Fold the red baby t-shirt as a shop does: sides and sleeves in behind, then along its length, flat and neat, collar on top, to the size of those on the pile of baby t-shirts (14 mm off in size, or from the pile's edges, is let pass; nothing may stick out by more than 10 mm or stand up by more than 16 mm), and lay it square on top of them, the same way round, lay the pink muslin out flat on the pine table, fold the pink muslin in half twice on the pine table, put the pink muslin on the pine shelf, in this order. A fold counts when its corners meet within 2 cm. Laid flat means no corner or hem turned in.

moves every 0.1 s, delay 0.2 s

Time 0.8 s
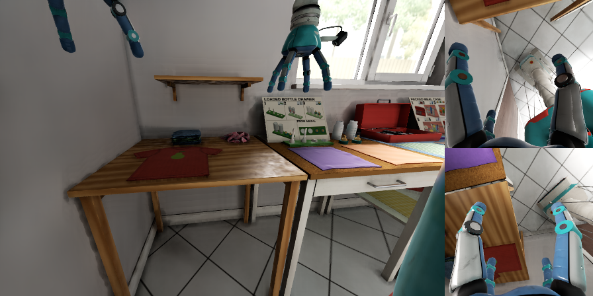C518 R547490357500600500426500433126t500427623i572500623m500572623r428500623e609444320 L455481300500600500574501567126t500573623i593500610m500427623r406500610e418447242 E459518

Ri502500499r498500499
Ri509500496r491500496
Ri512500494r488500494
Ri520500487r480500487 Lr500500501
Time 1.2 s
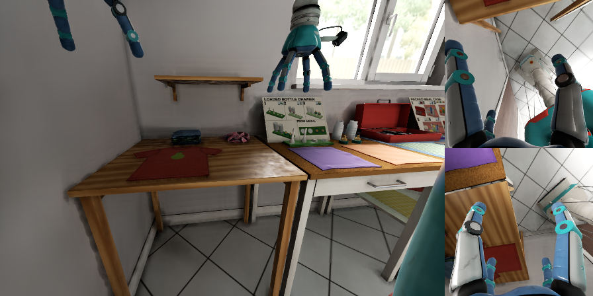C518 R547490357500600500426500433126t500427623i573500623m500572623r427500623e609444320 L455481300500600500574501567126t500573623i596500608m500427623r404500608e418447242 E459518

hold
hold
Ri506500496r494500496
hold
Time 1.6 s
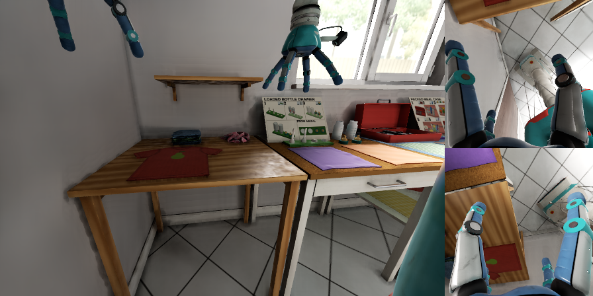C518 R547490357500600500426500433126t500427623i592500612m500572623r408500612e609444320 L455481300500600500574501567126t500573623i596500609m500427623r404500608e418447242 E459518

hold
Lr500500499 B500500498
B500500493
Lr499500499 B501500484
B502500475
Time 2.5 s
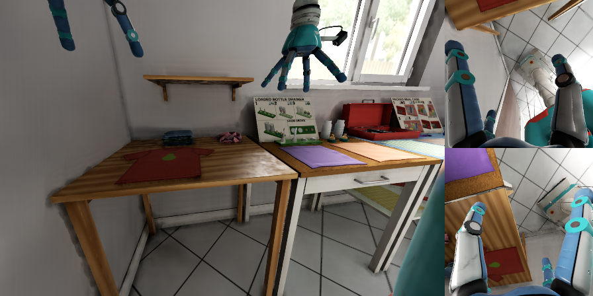C518 R547490357500600500426500433126t500427623i596500608m500572623r404500608e609443319 L455481300500600500574501567126t500573623i596500609m500427623r403500608e418447242 E459518

B503494443
B503492440
B503490436
B504488434
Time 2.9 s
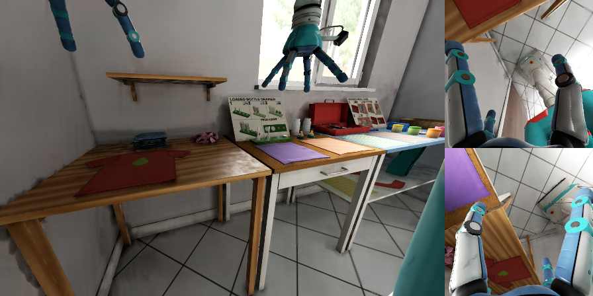C518 R547490357500600500426500433126t500427623i596500608m500572623r404500608e609442318 L456481300500600500574501567126t500573623i596500609m500427623r404500608e418447242 E459518

R501499501 B504485432
B502483433
L500498500 B501481431
L501498499 B501478427
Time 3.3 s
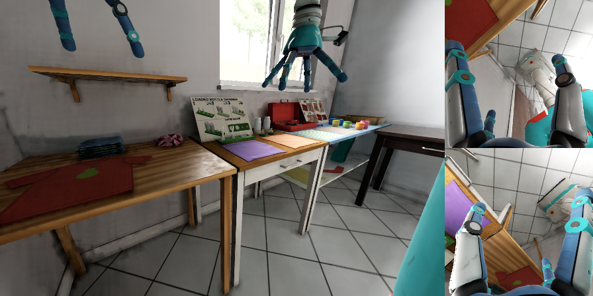C518 R547490357500600500426500433126t500427623i596500608m500572623r404500608e609441318 L456481300500600500574501567126t500573623i596500609m500427623r404500608e418447242 E459518

B502475426
B502472432
B503470435
B504467437
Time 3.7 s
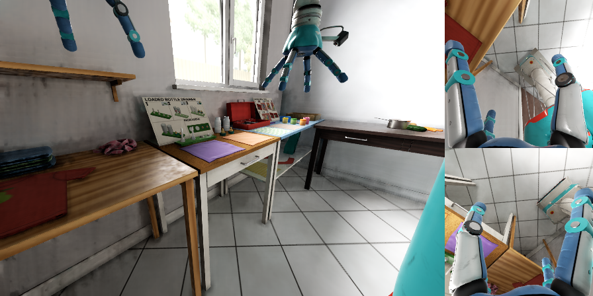C518 R547490357500600500426500433126t500427623i596500608m500572623r404500608e608441318 L456481300499600500574501567126t500573623i596500609m500427623r404500608e418447242 E459518

B504464438
B505462439
L500498499 B507460436
B509458443
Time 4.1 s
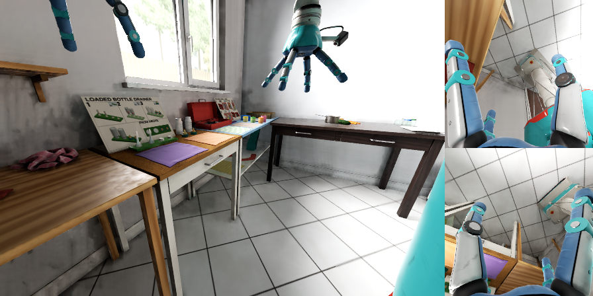C518 R547490357500600500426500433126t500427623i596500608m500572623r404500608e609441318 L456481300500600500574501567126t500573623i596500609m500427623r404500608e418447242 E459518

B509457454
B510455460
B509454468
R500499501 B507452474
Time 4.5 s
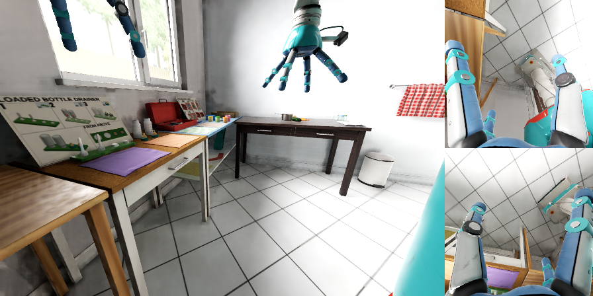C518 R547490357500600500426500433126t500427623i596500608m500572623r404500608e609441318 L456481300500600500574501567126t500573623i596500609m500427623r404500608e418447242 E459518

B506451482
L500498499 B506449490
R499499500 B505448497
B503447504
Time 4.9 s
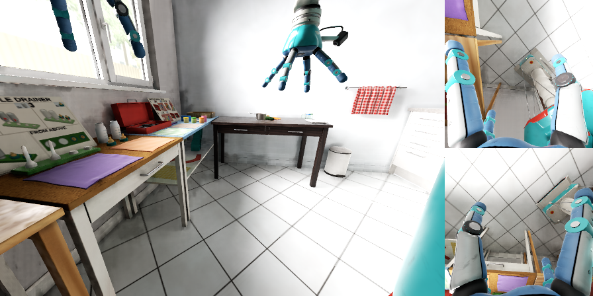C518 R547490357500600500426500433126t500427623i596500608m500572623r404500608e608442319 L456481300499600500574501567126t500573623i596500609m500427623r404500608e418447242 E459518

L500498499 B502447508
B502448506
R501498499 B505448509
B509448520
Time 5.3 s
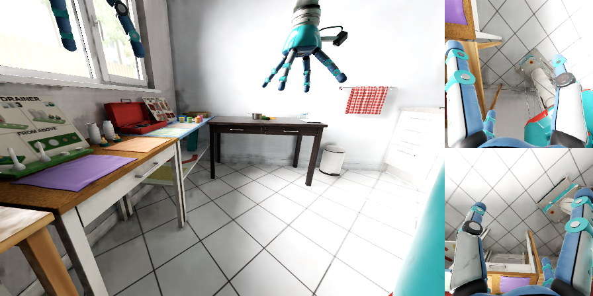C518 R547490357500600500426500433126t500427623i596500608m500572623r404500608e609442319 L456481300500600500574501567126t500573623i596500609m500427623r404500608e419447242 E459518

B514448541
R498498500 L498499499 B518449559
B521450573
L499499500 B523452582
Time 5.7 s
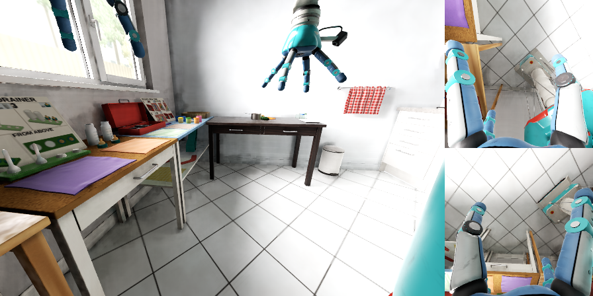C518 R547490357500600500426500433126t500427623i596500608m500572623r404500608e608443320 L456481300499600500574501567126t500573623i596500609m500427623r404500608e418447242 E459518

R499499501e501512506 L499499500 B526454590
R499499500 B529457596
B533460602
L499499500 B535463608
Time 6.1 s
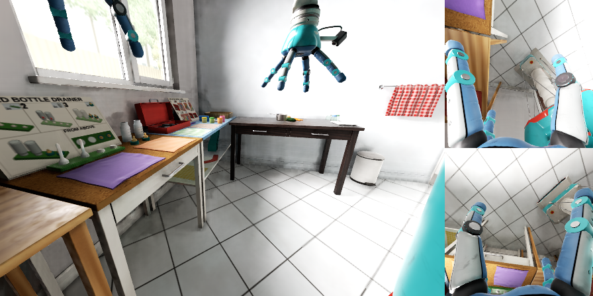C518 R546490357500600501426500433126t500427623i596500608m500572623r404500608e609447322 L455481300499600500574501567126t500573623i596500609m500427623r404500608e418447242 E459518

R499498499 L499498499500499500500 B536466610
R499498499500499500500 B537469610
Re500500500 B539473611
L499499499 B540476612
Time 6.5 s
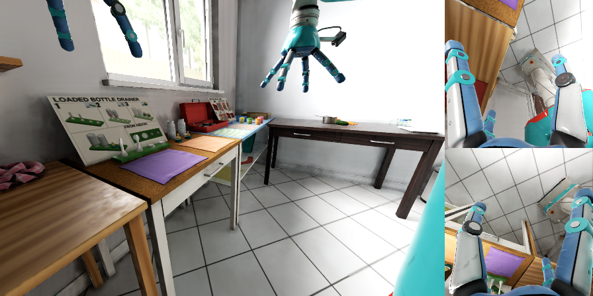C518 R546490357500600500426500433126t500427623i596500608m500572623r404500608e609450323 L455481300500600500574501567126t500573623i596500609m500427623r404500608e418447242 E459518

B540479612
B539482607
B537486601
B536488598
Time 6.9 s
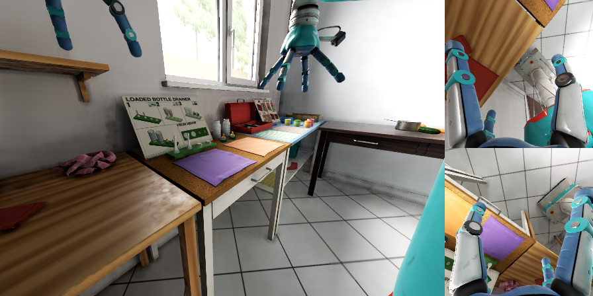C518 R546490357500600500426500432126t500427623i596500608m500572623r404500608e609450323 L455481300500600500574501568126t500573623i596500609m500427623r404500608e418447241 E459518

B533491593
R500498499 B529493586
R501498498 B525495576
B521498562
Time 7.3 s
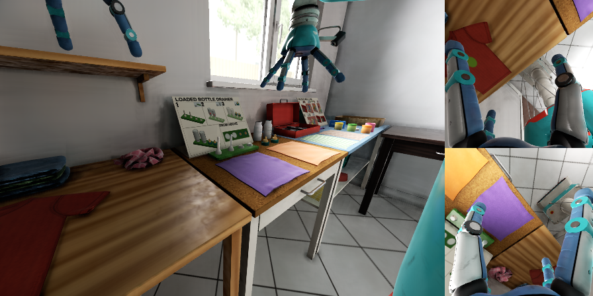C518 R546490357500600500426500433126t500427623i596500608m500572623r404500608e609450323 L455481300500600500574501568126t500573623i596500609m500427623r404500608e418447241 E459518

R501499499 B517499548
R502499499500501500500 L501499500500501500500 B512501533
L502498500 B507502520
hold
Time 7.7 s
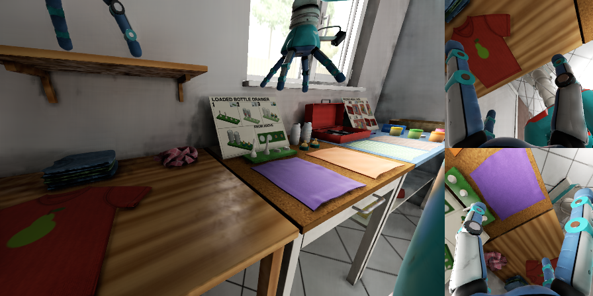C518 R546490357500600500426500433126t500427623i596500608m500572623r404500608e609448322 L455481300500600500574501568126t500573623i596500609m500427623r404500608e418447241 E459518

R503497498e499484491
Re499484491 L502499499
hold
hold
